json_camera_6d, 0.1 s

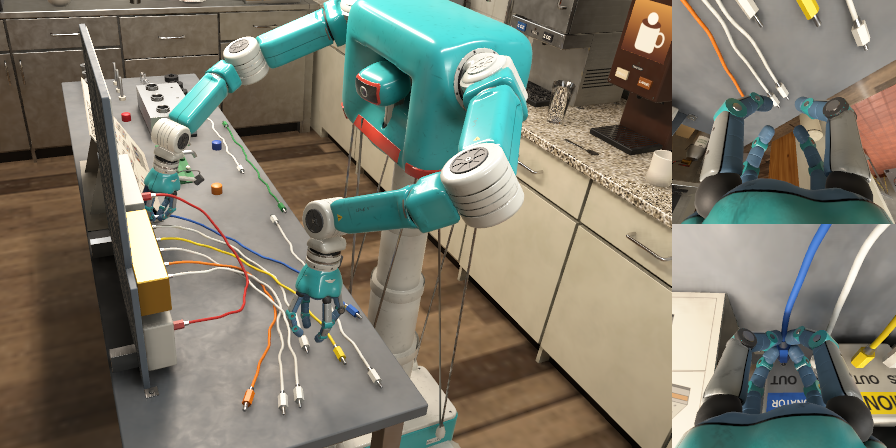R -448 -23 1536, -28 87 41, -33 32 -89, 13, tips 0 -11 122, 10 0 122, 0 15 123, -16 0 123. L -42 191 1119, -14 94 31, 89 -2 46, 37, tips 0 25 123, 25 0 123, 0 -25 123, -25 0 123. Base. Camera 881, 6 -85 -52
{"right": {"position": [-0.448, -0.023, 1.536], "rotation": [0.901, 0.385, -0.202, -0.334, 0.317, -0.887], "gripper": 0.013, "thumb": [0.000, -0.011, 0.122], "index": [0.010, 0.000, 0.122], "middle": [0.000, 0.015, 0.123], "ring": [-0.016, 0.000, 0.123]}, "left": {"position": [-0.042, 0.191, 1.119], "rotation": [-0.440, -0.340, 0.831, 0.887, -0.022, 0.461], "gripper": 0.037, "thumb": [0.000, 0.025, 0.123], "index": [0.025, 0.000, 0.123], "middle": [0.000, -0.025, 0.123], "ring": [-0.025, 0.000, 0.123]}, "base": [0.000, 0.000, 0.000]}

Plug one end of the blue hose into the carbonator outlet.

{"right": {"position": [-0.452, -0.022, 1.534], "rotation": [0.901, 0.385, -0.201, -0.334, 0.317, -0.888], "gripper": 0.000, "thumb": [0.000, 0.005, 0.111], "index": [-0.014, 0.000, 0.105], "middle": [0.000, -0.013, 0.104], "ring": [0.012, 0.000, 0.105]}, "left": {"position": [-0.042, 0.191, 1.119], "rotation": [-0.440, -0.340, 0.831, 0.887, -0.022, 0.461], "gripper": 0.038, "thumb": [0.000, 0.025, 0.124], "index": [0.025, 0.000, 0.123], "middle": [0.000, -0.025, 0.124], "ring": [-0.026, 0.000, 0.124]}, "base": [0.000, 0.000, 0.000]}
